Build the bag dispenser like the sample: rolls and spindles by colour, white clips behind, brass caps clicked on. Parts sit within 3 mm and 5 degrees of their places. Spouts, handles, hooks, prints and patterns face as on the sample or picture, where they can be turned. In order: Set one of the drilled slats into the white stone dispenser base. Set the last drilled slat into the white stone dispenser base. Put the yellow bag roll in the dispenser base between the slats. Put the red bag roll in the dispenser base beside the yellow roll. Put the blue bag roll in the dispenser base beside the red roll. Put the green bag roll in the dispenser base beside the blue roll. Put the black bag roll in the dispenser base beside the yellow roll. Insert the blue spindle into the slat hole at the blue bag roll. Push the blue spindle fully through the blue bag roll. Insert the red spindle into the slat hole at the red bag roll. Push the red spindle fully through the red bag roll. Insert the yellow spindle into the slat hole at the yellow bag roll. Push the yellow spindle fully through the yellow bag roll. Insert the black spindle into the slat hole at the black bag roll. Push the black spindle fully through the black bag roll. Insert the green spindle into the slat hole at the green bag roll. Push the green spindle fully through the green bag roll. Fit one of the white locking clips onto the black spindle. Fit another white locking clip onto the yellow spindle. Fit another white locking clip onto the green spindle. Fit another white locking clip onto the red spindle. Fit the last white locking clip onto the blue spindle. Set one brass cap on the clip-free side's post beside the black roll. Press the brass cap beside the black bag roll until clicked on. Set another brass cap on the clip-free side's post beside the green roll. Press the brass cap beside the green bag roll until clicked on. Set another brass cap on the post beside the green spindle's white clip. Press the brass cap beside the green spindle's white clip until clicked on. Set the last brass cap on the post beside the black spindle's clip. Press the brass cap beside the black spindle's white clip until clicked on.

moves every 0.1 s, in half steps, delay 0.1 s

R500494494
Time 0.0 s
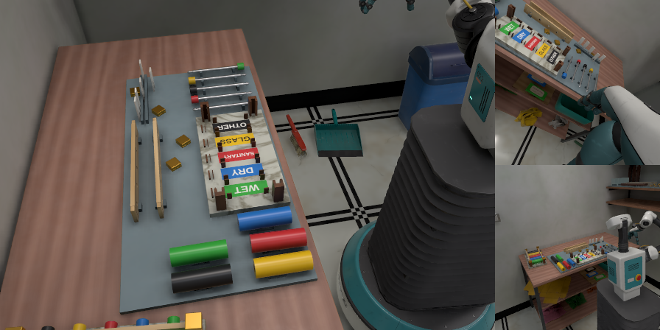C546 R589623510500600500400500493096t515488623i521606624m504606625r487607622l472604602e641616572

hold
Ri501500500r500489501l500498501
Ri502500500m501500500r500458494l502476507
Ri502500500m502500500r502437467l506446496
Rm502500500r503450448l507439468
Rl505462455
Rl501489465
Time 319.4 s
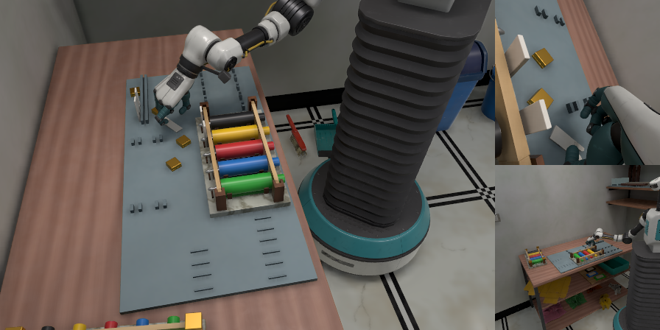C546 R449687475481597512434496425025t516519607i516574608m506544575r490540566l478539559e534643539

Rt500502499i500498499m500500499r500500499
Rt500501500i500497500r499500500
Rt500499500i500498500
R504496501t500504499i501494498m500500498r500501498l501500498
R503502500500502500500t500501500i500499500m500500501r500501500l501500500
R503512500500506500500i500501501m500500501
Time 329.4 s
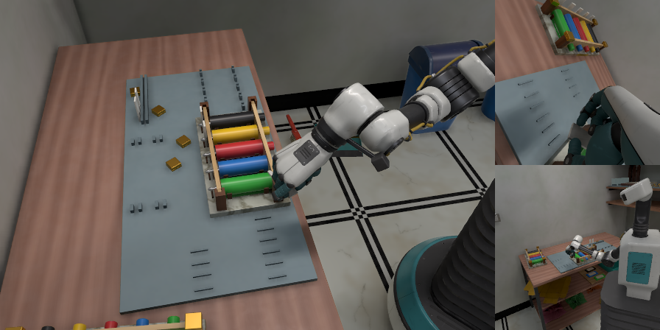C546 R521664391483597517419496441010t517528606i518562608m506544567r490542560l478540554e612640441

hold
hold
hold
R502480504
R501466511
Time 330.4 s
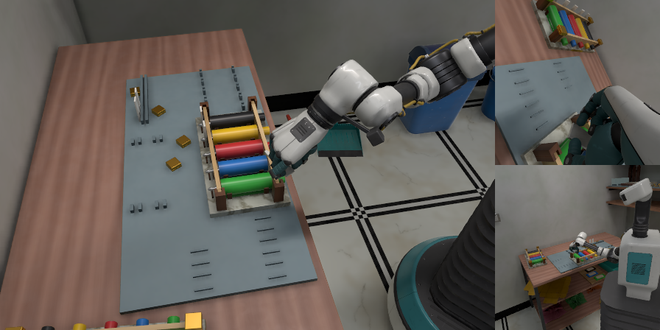C546 R519659406482597517421496439010t517528606i518562608m506544567r490542560l478540554e608635459

R490492586500494500500
R489492583500494500500
R489492580500494500500
R491494566
R494494550
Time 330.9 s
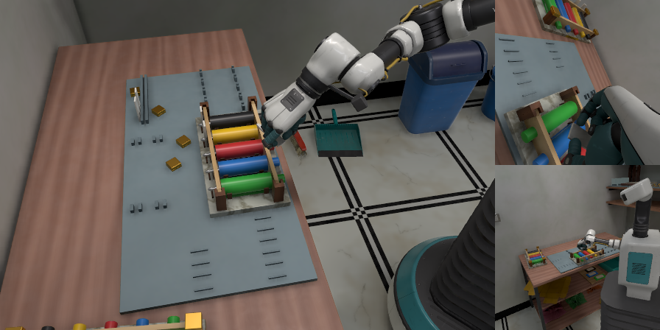C546 R516658427481597516424496435010t517528606i518562608m506544567r490542560l478540554e605618485

R498496527
R499496510500498500500
R503496500
R503496500500500500500
hold
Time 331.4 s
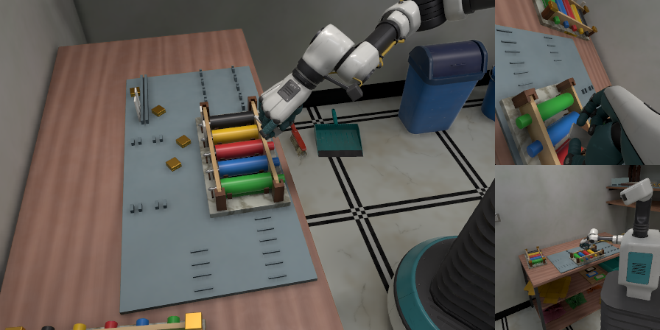C546 R515658430481597516425496435010t517528606i518562608m506544567r490542560l478540554e604612490

hold
R498498506507496504500
R494500513513492509500
R492500522519488511500
R491500526522488511500
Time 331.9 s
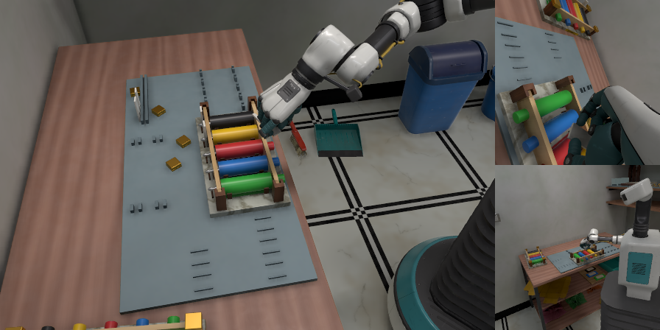C546 R514658432476595522428498431010t517528606i518562608m506544567r490542560l478540554e605613490

R489498528524486512500
R491500526524486512500
R491498526525486511500
R491496526525486511500
R491496526525486511500
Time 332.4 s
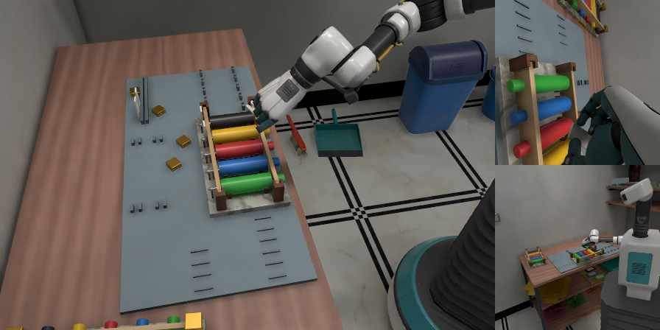C546 R510658441463584539437508422010t517528606i518562608m506544567r490542560l478540554e605613490

R492496528525486511500
R492498528525488508500
R492496528526488509500
R492496528529486509500
R492494528532484509500
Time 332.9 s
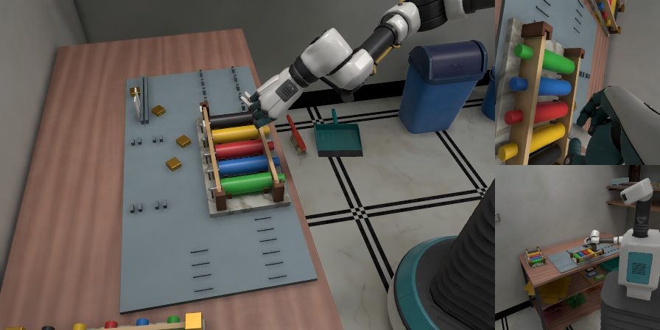C546 R507658448452572551445520419010t517528606i518562608m506544567r490542560l478540554e606613491

R492494530533484507500
R492494530535484509500
R491494532533484510500
R492494530532484509500
R495492527532486506500
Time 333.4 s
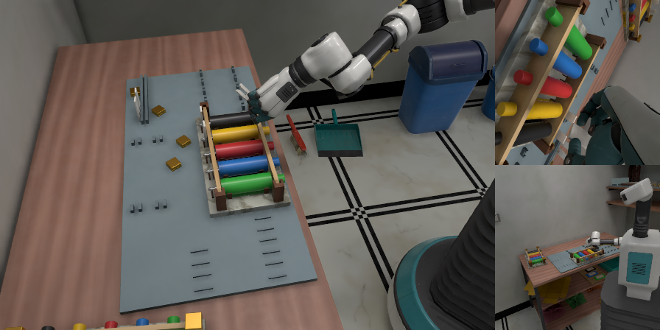C546 R504656456440552561454540421010t517528606i518562608m506544567r490542560l478540554e607614492

R496490523533486505500
R497492521531488503500
R497490521530488505500
R499492520529488503500
R499492520529488503500
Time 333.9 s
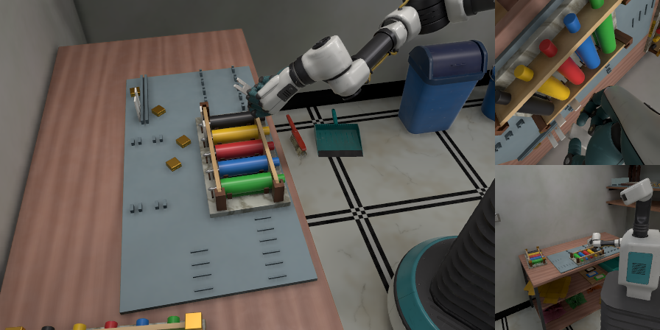C546 R502654463430531565462561430010t517528606i518562608m506544567r490542560l478540554e608615492

R497492521531488503500
R497492521531488503500
R500492518530488502500
R501490517531488500500
R503488515534488500500
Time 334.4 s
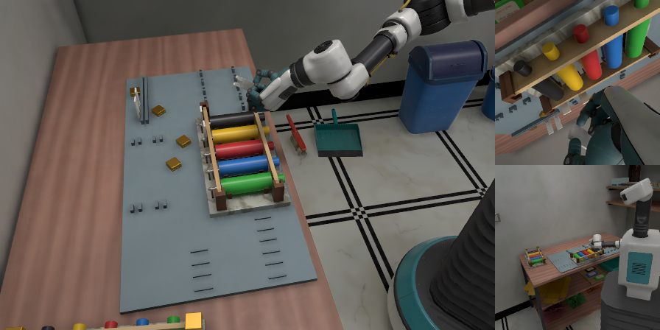C546 R501652467424514563467575443010t517528606i518562608m506544567r490542560l478540554e609616493

R503490515534488500500
R501492514534488500500
R500490516534488500500
R500490516533490499500
R501490514533490499500
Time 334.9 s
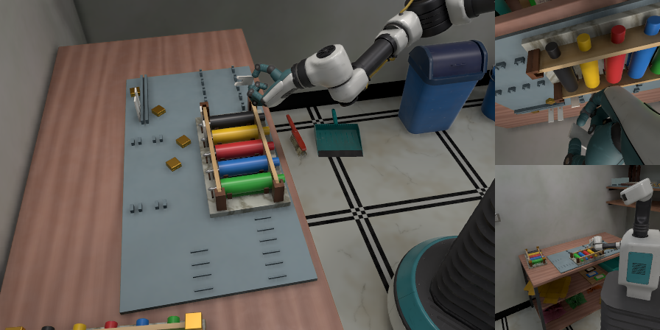C546 R500650471418497557472589465010t517528606i518562608m506544567r490542560l478540554e610618493

R502492513534490497500
R505492510534490497500
R505492507534490497500
R505494507534490497500
R505494507535490496500
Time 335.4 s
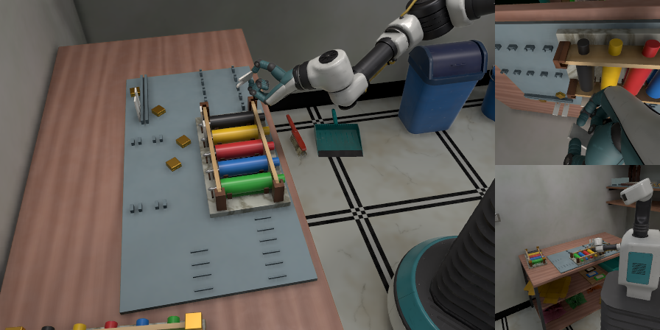C546 R500648473413484546477597490010t517528606i518562608m506544567r490542560l478540554e612620493

R505494507532492496500
R503494505521494497500
R502494501
R501494498
hold
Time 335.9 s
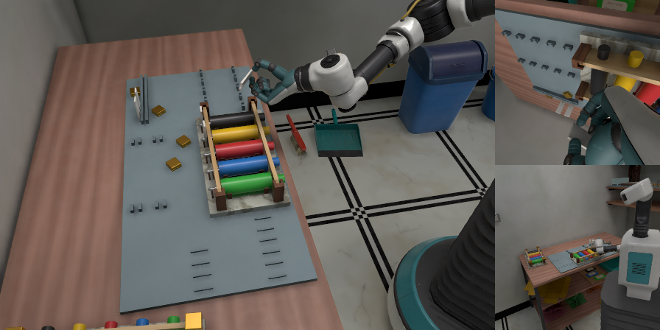C546 R501648474410479539479598504010t517528606i518562608m506544567r490542560l478540554e613621493

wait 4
R501496498
hold
hold
hold
R502496501514496499500
R505494504527492497500
R506494505534492495500
R506496502534492495500
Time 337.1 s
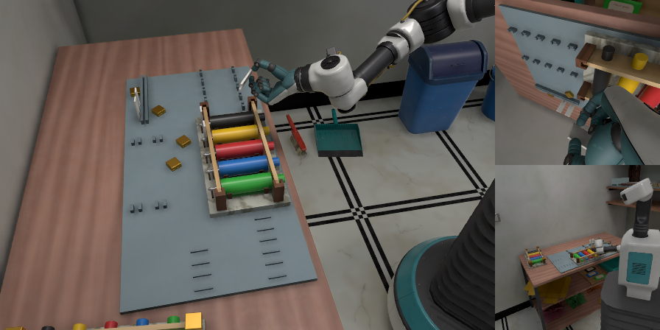C546 R501647474409477534480597514010t517528606i518562608m506544567r490542560l478540554e613622493

R506498500534492495500
R506498500532492493500
R507496501532494493500
R507496501532494493500
R507498501534494495500
